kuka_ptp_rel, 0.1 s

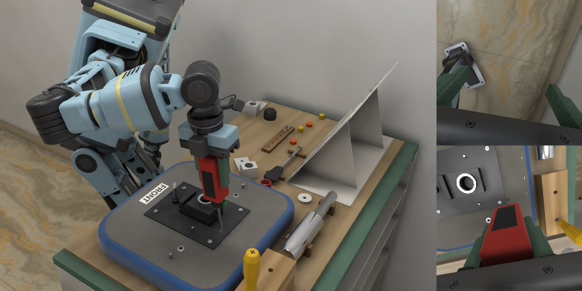R joints 94 101 -55 100 -85 100 -62, 336 -614 1095, 11 -2 -99, 88 -47 11, 42. L joints 21 11 -118 23 -4 -18 91, -24 279 341, -4 9 -100, 50 87 6, 110. Torso joints 447. Base. Camera 399 -1354 1648, -6 84 -54, 100 7 0

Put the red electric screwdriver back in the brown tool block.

R: PTP_REL {A1 0.23, A2 -5.04, A3 2.07, A4 -6.47, A5 -3.75, A6 2.95, A7 -2.38}
R: GRIP(32.2)
